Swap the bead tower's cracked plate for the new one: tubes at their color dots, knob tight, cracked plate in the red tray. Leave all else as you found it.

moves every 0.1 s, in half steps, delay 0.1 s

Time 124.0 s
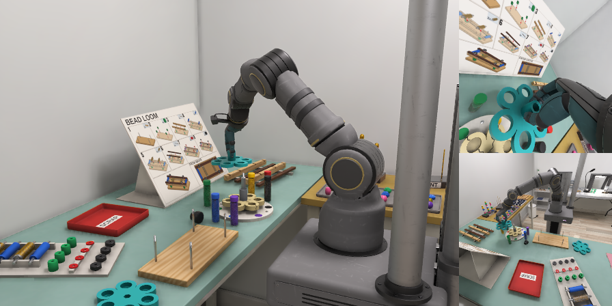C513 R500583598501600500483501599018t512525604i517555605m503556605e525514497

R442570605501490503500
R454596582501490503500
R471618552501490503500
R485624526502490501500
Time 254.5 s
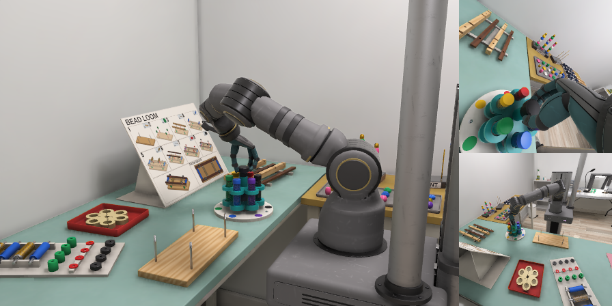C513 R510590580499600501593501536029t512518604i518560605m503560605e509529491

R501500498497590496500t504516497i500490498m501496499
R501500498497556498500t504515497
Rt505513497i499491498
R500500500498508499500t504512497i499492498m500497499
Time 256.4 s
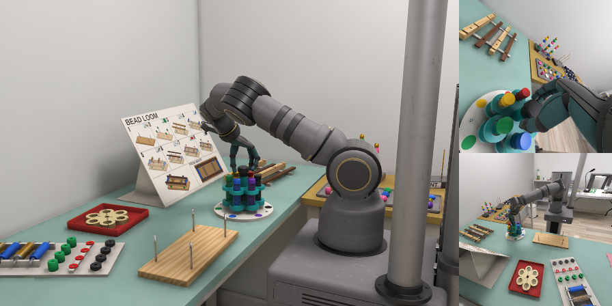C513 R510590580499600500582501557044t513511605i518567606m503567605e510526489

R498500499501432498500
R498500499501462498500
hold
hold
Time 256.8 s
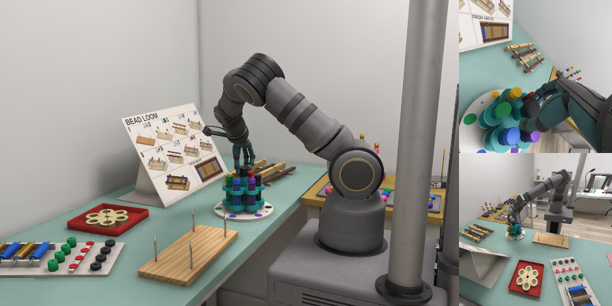C513 R510590579501600500549500587044t513511605i518567606m503567605e516516483

hold
Rt500502500i500498500m500499500
Rt500505500i500495500m500493500
R501500503t500505500i500495500m500490500
R501500503499506502500t500505500i500494500m500495500
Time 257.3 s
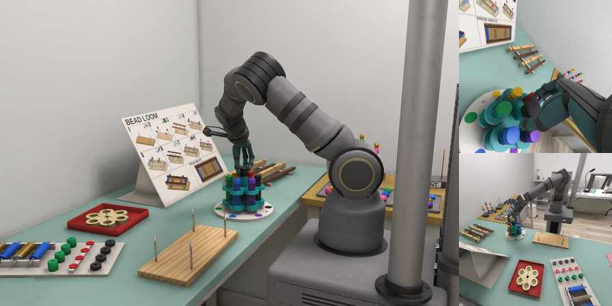C513 R510590579501600500547500588038t513513605i518564606m503564605e516516483

R502500501499528502500t500505500i500494500m500501500
R500500500500556500500t500504500m500502500
R502500501500586500500t500500499i500498500m500499500
R502500501500608500500t501510498i499492498m500495499
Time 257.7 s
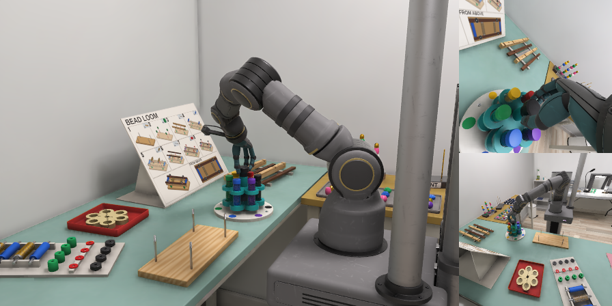C513 R510590580500600500563500578032t513517605i518561606m503563605e514519484

R502500501500620500500t502521494i499485495m500491498
R502500501500624500500t503529490i499480493m501490497
R503500499500612500500
R502498497498594499500t503528490i499480494m501490497
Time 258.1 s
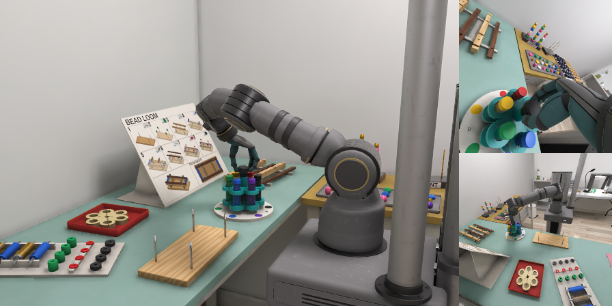C513 R510590580500600501598500520028t513519604i518559605m503560605e510533495

R502498497498560499500
R501498498498532499500t503527491
Rt503525492i499482494m500491497
Rt502523493i499484495m500492497
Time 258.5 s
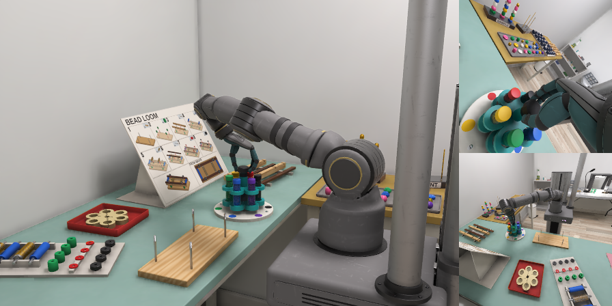C513 R511590580501600500599499486028t513519604i518559605m504560605e514541508

Rt501520495i499486496m500493498
Rt501518495i500487496m500494498
Rt500509498i500493498m500497499
Rt500501500i499500500m501500500
Rt500499500i499501500m500501500
Rt500499500i500501500m500502500
R498500499500484500500t500499500i500502500m500502500
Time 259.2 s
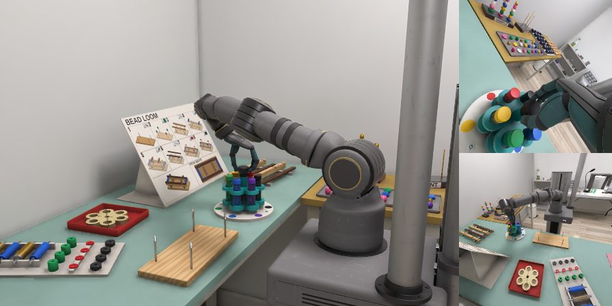C513 R511590580500600500599500485031t514517604i518560606m503561605e515541509

R498500499500456500500t500498500i500502500m500503500
R498498499500422500500t499493500i500508500m500507500e462452412
R498498499500394500500t499494500i500506500m500505500
R500498500500376500500t499496500
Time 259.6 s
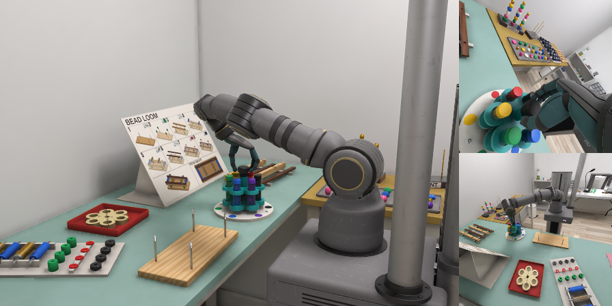C513 R510590580500600500600500506037t514514604i518564606m503565605e511538502

R501498498501366498500i500501500
R499500497503362499500
R500500496503360499500
R499502497500364500500t500501500
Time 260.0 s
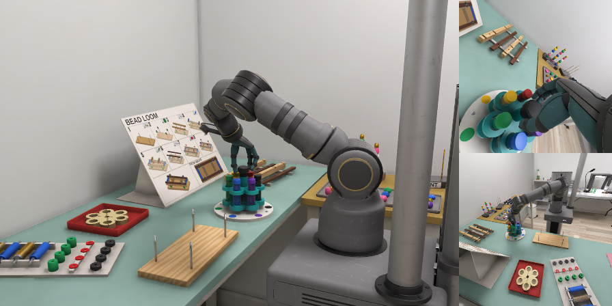C513 R510590580500600500570500572045t513510604i518568606m503568605e511523485

R499502497500372500500
R498500499502380501500
R498494499503390502500e636442555
R499490502503398502500e625464556
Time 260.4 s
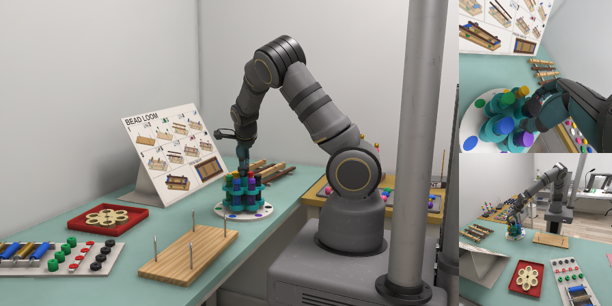C513 R510592579501600498501502600044t513511604i518568606m503568605e530506487

R501490503504400500500e610484554
R501492503502398501500
R500492504501394503500
R498494503500384504500
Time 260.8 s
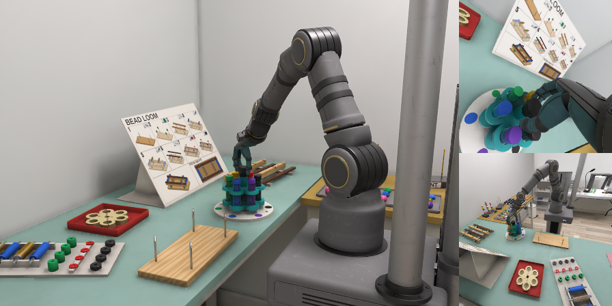C513 R510591578502600500445501583044t513511604i518568606m503568605e549502496

R498496503500374504500
R501496503498366503500
R502498501499362502500
R503500502499362502500
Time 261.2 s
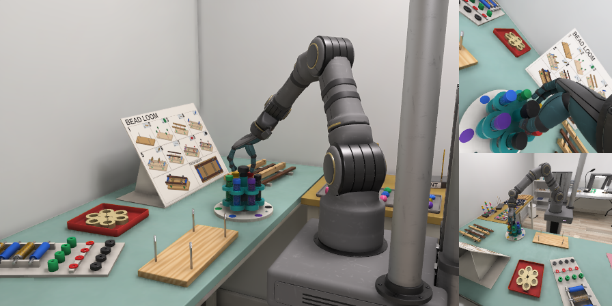C513 R510590579501600501404501528044t513511604i518568606m503568605e557507508

R503500502497364501500
R503502502497376501500
R504502500498394499500
R503500499500428500500
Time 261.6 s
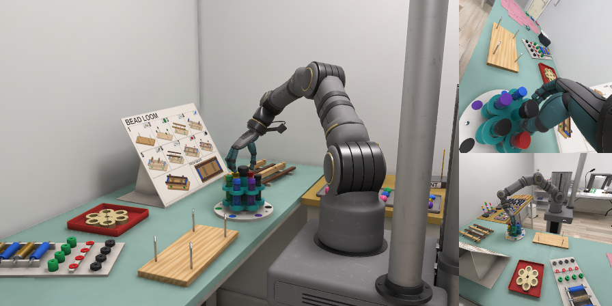C513 R510590579500600500413500451044t513511604i518568606m503568605e556523523

R503500499500462500500
hold
hold
hold
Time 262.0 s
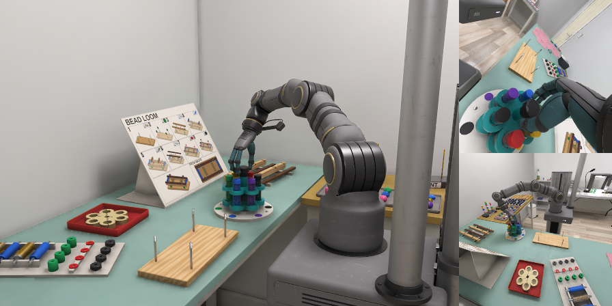C513 R511590579500600500433500426044t513511604i518568606m503568605e552533527

R498498499t500502500i500498500m500498500
Rt500507500i500493500m500493500
Rt500501500i500497500m500498500
R500498500500504500500t500507499i500496499m500498499
R500498500500524500500t500501500i500497500m500498500
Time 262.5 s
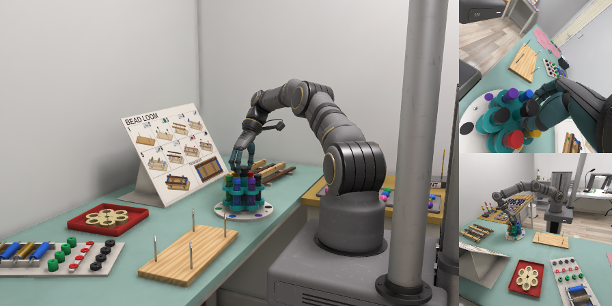C513 R511590579500600500433500426036t513515605i518564606m503563605e552533527

R498498499500550500500t500504500i500495500m500495500
R498500499500580500500t500498500
R498500499500600500500i500501500m500495500
R498500499500612500500t501509499i500495499m500499500
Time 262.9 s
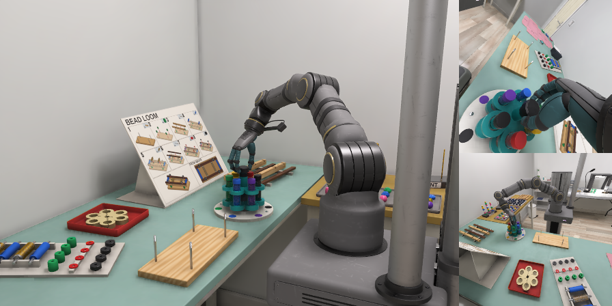C513 R510590579500600500417500444032t512516604i518561606m503560605e555526524

R500498500500616500500t502519496i499489497m500497498
R500498500500606500500t502525494i499485496m500494498
R500500500500588500500t502523494m500494498
R500498500500556500500t502523494i499484496m501492498
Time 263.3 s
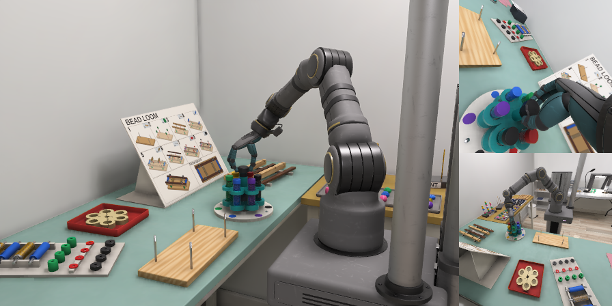C513 R510590579500600500400500505029t512518604i518559605m503560605e558511513

R500498500500528500500
hold
hold
hold
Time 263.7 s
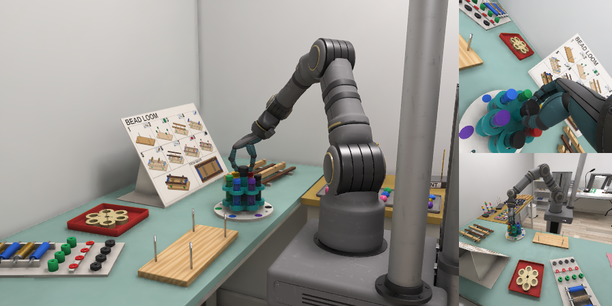C513 R510590579500600500405500530029t512518604i517559606m504560605e558507508

R498500499500524500500t503520495i500486496m500493498
R498500499500552500500
R498500499500582500500t503519495
R498500499500600500500i499487496
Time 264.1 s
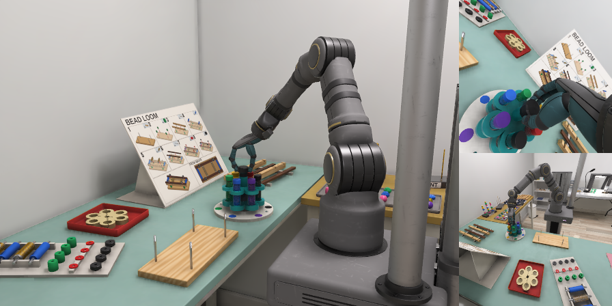C513 R510590579500600500409500541029t512518604i518559605m503560605e557506506

R498502499500604500500
R498502499500600500500
R498502499502592501500t503521494i499485496
R498502499502584501500
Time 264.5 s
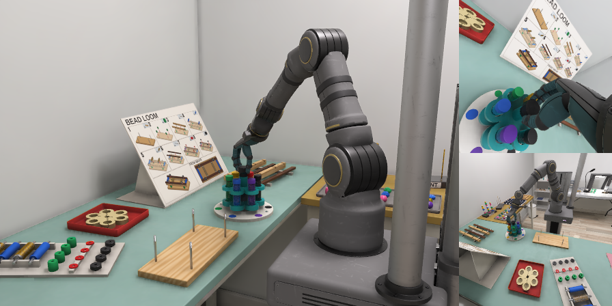C513 R510590579501600499445501584029t512518604i518560605m503560605e550502497

R497500501502568501500t503522493i499484495m500492497
R497498501501544498500
hold
hold
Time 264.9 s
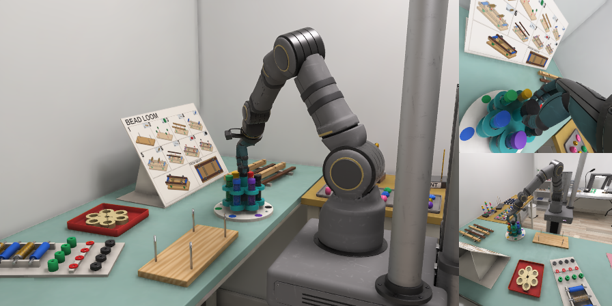C513 R510590579500600500484500599028t512518604i518559605m503560605e536503489

hold
R498500499500500500500
hold
hold
R500502500500524500500
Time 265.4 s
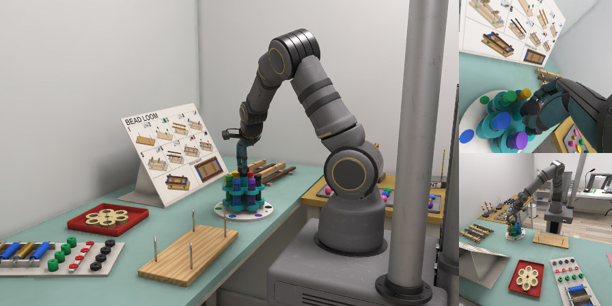C513 R510590579500600500487500599028t512518604i518559605m503559605e534504488

R500502500498552499500
R500502500498582499500
R499500502500602500500
R499500502501614498500
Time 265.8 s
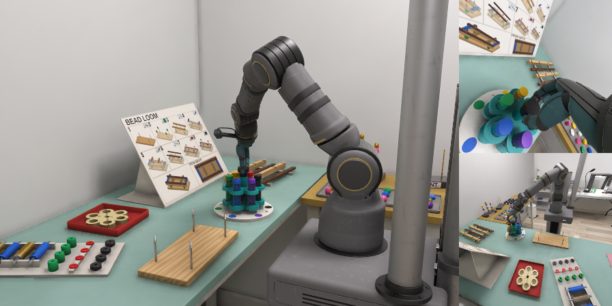C513 R510590579500600499517501599028t512518604i518559605m503559605e526508485

R499500502501616498500
R500500500501606498500
R500500500501588498500
R500500500501558498500
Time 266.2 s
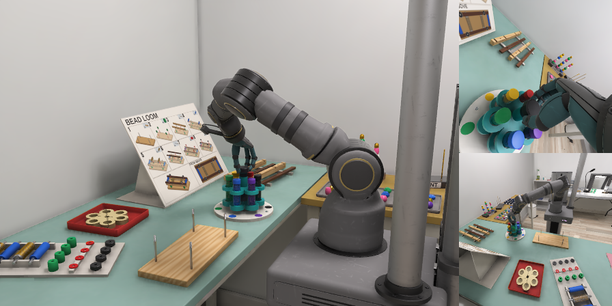C513 R510590580500600500572500569028t511518604i518559605m503559605e510524484

Rt505523494m501493498
Rt505520495i499486497
Rt506523494i499484496
hold
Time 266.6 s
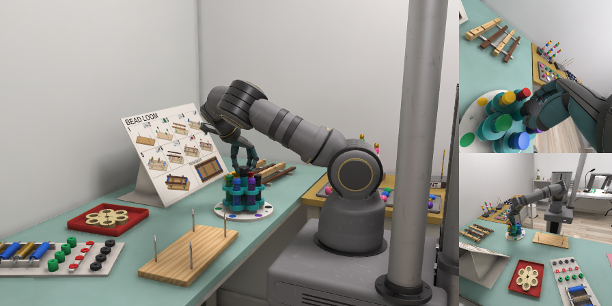C513 R510590580500600500584500554028t511518604i518559605m503560605e508530488

Rt506522494
R500500500500514500500t506521494i499485496
R500500500500534500500
R500500500500562500500t506519495i498486496m500493498
R502500501500584500500
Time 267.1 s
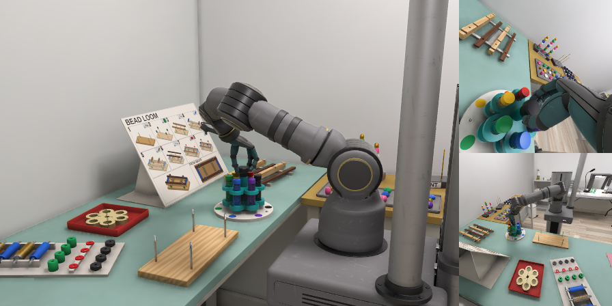C513 R510590580500600500589500545029t512518604i519559605m503560605e508531489

R502500501500592500500
R502500501500586500500
R501500498499566502500
hold
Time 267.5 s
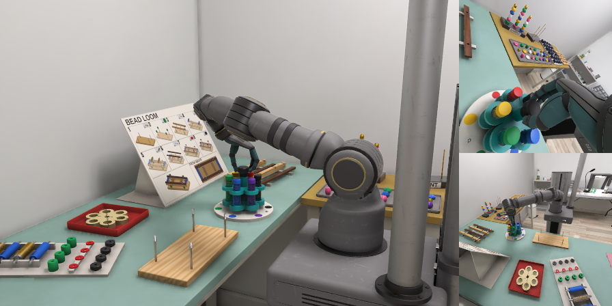C513 R510590580501600501600499497029t510518604i518559605m503560605e511540502

hold
R501500498498506499500
Rt509520495
hold
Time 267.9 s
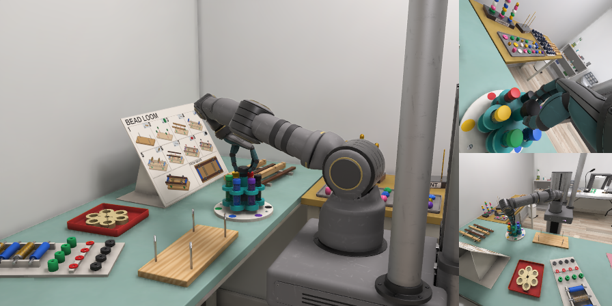C513 R511590580500600500599500486029t510518604i518559605m503560605e514542508

hold
Rt507515497i499490498m500495499
R498496499t503505499i500497499m500498499
R498478499t500499500i500501500m500501500
R500460496502498501500t500499500i500501500m500501500
R506446485502486501500t500498500i499501500m500502500
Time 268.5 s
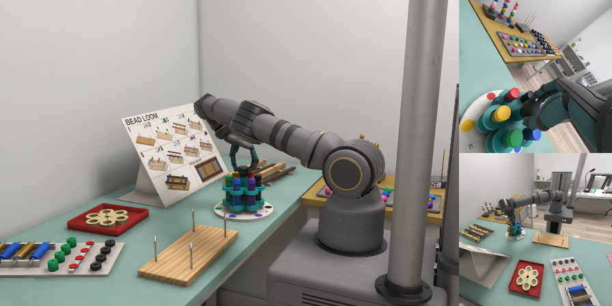C513 R510590580501600500599499486031t510517604i519560605m503561605e514543509

R515446469502474501500t500498500i500502500m500502500
R521448454500464500500t501493500i500507500m500507500e468436402
R527448444498458499500t502489500i500512500m500512500
R530444439498456499500t502488500i500512500m500512500
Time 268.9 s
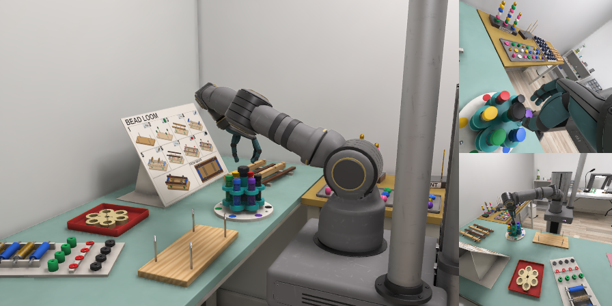C513 R512581576500600501600500497036t510515604i518563606m503564605e511534499

R530446439500458500500
R527454447501458498500
R521464459499460497500t501498500
R514478476499472497500
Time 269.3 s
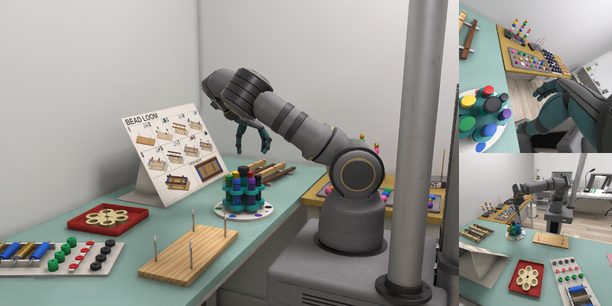C513 R517572566499600501597500523059t512503604i518575606m503575605e510522481

hold
R502498497500496500500
R500500500
hold
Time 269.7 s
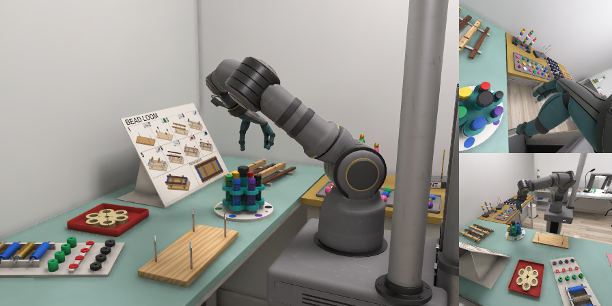C513 R518569563500600500594500534060t513502604i518575606m503576605e512518474

hold
hold
hold
hold
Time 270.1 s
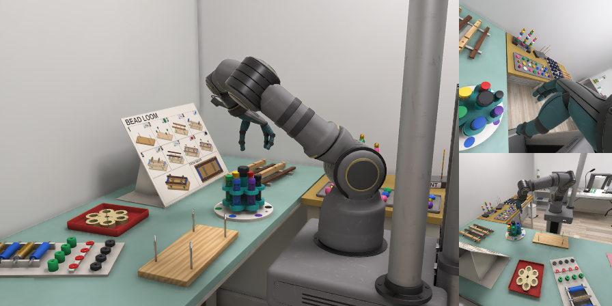C513 R518569563500600500594500535060t513502604i518575606m503576605e513518474

hold
hold
hold
hold
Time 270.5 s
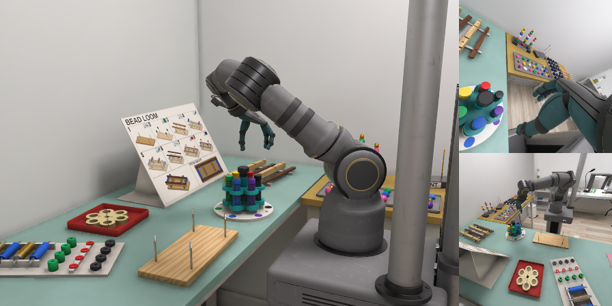C513 R518569563500600500594500534060t513502604i518575606m503576605e512518474

done
